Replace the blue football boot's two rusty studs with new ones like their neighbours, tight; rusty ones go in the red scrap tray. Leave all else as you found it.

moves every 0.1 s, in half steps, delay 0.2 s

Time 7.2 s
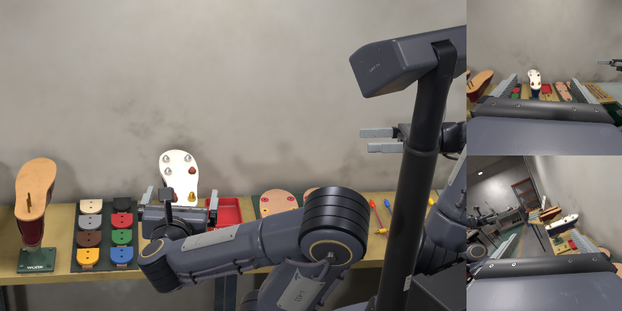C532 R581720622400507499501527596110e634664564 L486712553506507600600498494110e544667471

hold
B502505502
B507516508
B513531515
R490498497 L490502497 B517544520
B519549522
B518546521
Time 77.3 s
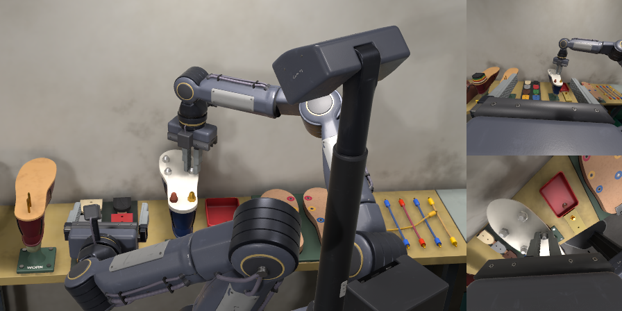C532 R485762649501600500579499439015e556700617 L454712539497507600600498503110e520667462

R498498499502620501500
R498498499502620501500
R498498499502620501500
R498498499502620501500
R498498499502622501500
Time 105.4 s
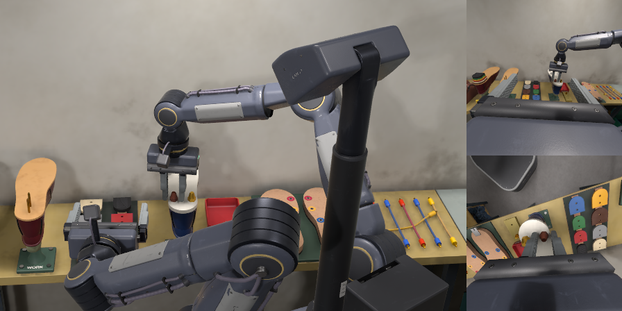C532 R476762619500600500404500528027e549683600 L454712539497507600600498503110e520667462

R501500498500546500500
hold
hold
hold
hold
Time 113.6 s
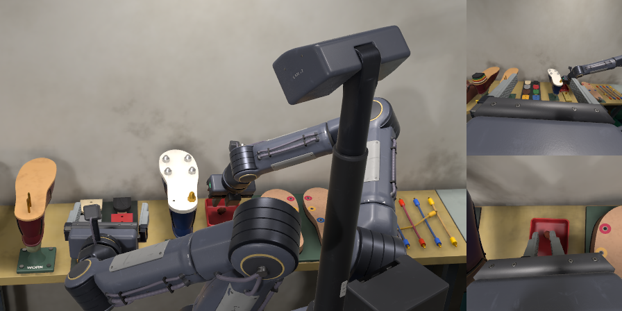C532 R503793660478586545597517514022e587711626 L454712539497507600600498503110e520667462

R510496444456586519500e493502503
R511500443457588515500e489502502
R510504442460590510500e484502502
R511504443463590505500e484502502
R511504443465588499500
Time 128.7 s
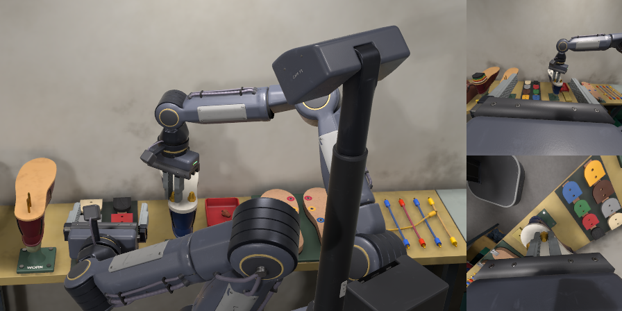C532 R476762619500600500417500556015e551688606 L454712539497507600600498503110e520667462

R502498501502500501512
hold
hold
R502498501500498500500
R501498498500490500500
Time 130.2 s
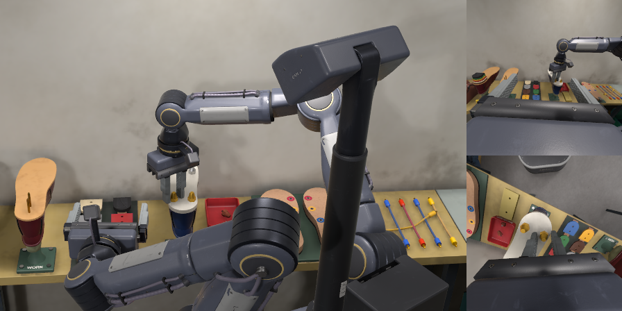C532 R476762619500600500442500418027e554695613 L454712539497507600600498503110e520667462

R503498499502386501500
R501498498502384501500e500522514
R501498498500386500500
R501500498501386498500
R501498498500386500500e498522513
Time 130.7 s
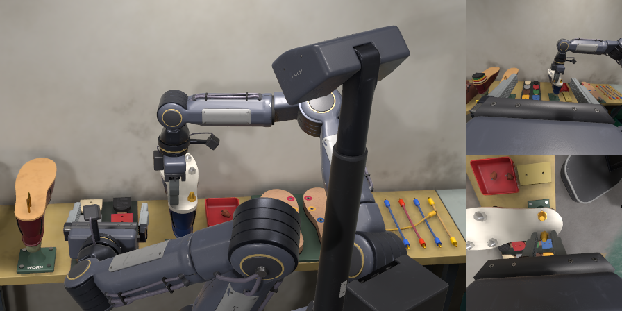C532 R476762619500600500543500410027e554702618 L454712539497507600600498503110e520667462

R501498498500386500500
R503500499500386500500e498524513
R501500498502384501500
R501498498500386500500e498522511
R501498498500392500473
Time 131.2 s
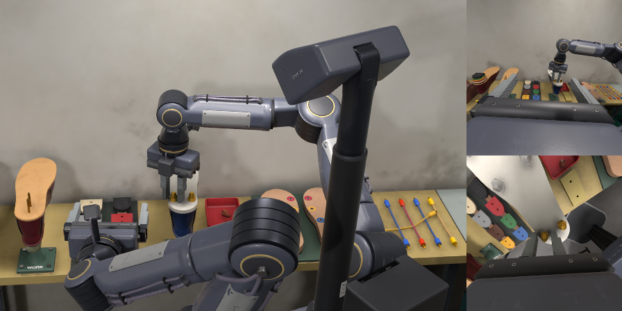C532 R476762619500600500598500481027e554707621 L454712539497507600600498503110e520667462

R503498499500432500500
R503498499500476500500
R501498498
hold
hold
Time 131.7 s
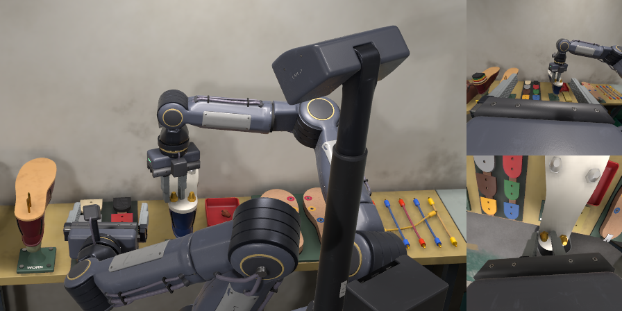C532 R476762619500600500591500542015e554709622 L454712539497507600600498503110e520667462

R501500498502508501500
R501500498502546501500e501496498
R501500498500588500500
R501500498500610500500
R501500498500616500500e499482490
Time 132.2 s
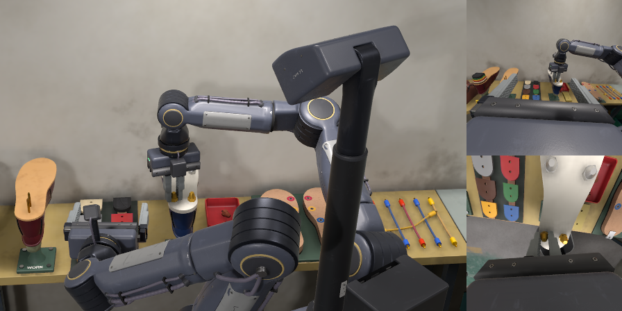C532 R476762619500600500599500511015e554708621 L454712539497507600600498503110e520667462

R501500498500614500500
R501498498500616500500
R501498498500614500500e499482490
R501498498500614500500
R501498498500616500500
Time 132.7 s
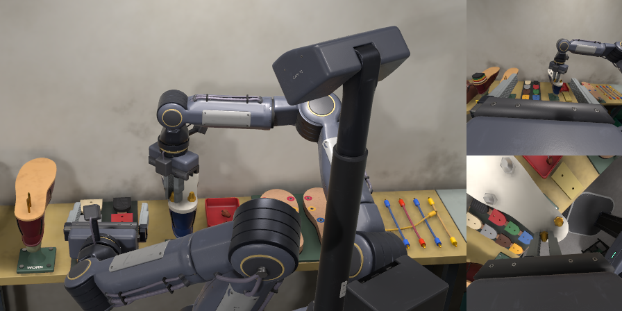C532 R476762619500600500567500426015e554702618 L454712539497507600600498503110e520667462

R500498500500614500500e499480487
R500498500502614501500
R500498500502614501500
R500498500500616500500e498482484
R500498500502614501500
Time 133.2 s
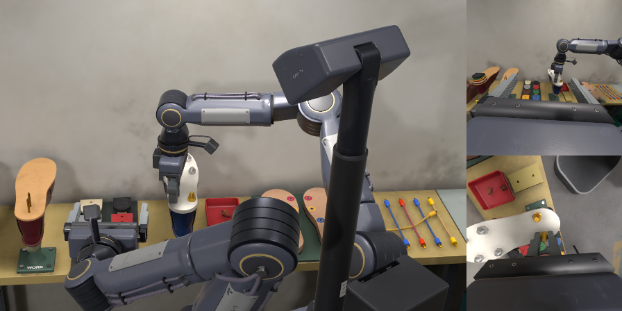C532 R476762619500600500459500409015e554696614 L454712539497507600600498503110e520667462

R500498500502614501500
R500498500502616501500e497480483
R500498500502616501500
R500498500500616500500
R500498500502614501500
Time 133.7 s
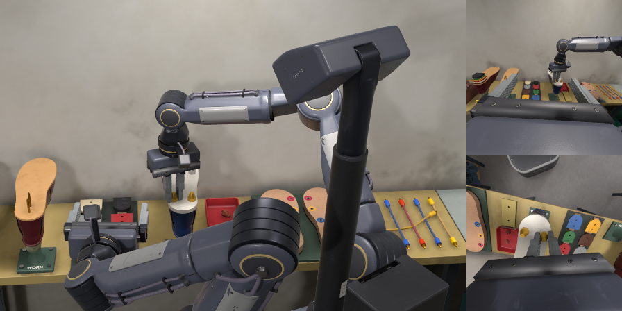C532 R476762619500600500402500479015e553692610 L454712539497507600600498503110e520667462

R500498500502608501500e495484482
R500498500502570501500
hold
hold
hold
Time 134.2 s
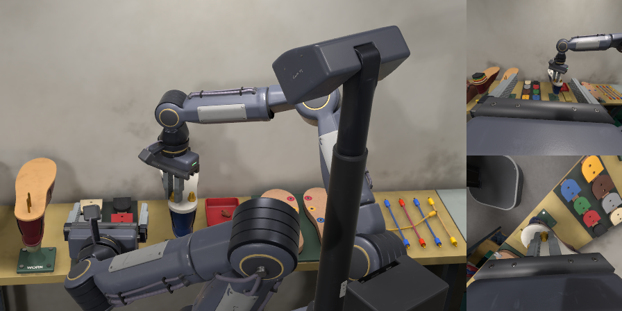C532 R476762619500600500418500558015e552688606 L454712539497507600600498503110e520667462

R500498500500500500512
hold
hold
hold
hold
hold
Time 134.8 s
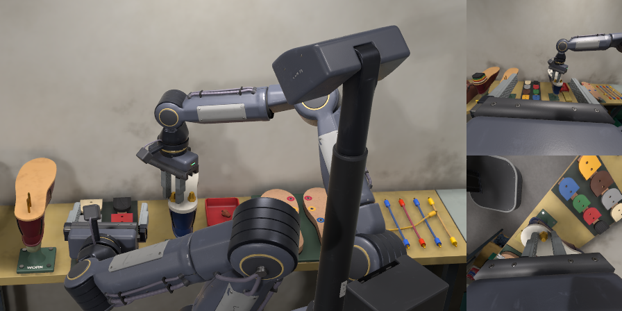C532 R476762619500600500419500558027e551688606 L454712539497507600600498503110e520667462

R504498498500474500500
R503500499500430500500
R503500499500398500500e507518519
R501500498500384500500
R501498498500382500500
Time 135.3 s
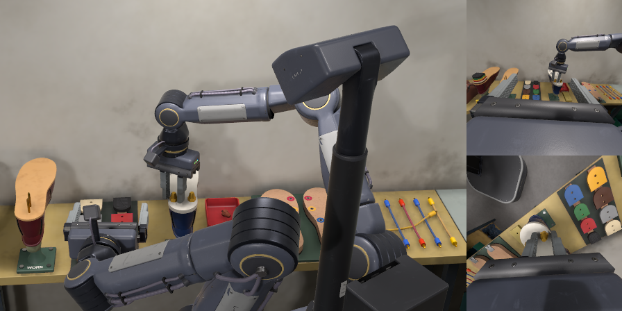C532 R476762619500600500402500519027e552690608 L454712539497507600600498503110e520667462

R501498498500384500500e506522520
R503500499500384500500
R503500499500384500500
R501498498500384500500e502522518
R501498498500386500500
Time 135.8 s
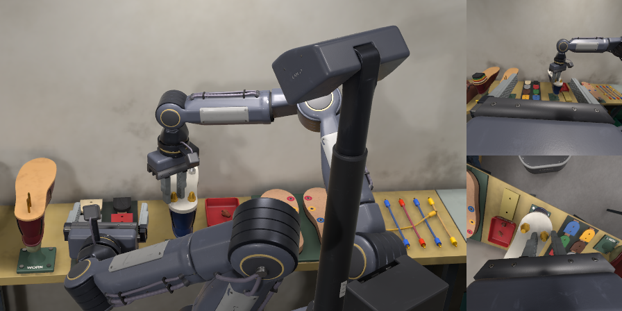C532 R476762619500600500443500418027e554695613 L454712539497507600600498503110e520667462

R501500498500384500500
R501500498500386500500e502524516
R501500498500386500500
R503498499500384500500
R503498499502386501500e500522514
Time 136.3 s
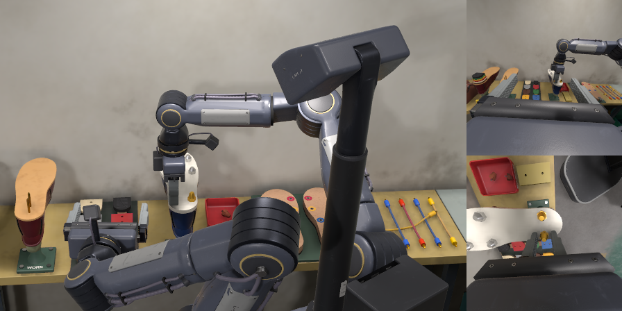C532 R476763619500600500543500410027e554701617 L454712539497507600600498503110e520667462

R501498498502384501500
R501500498500382500500
R501498498500384500500e497524512
R501498498500384500500
R503500499500386500500
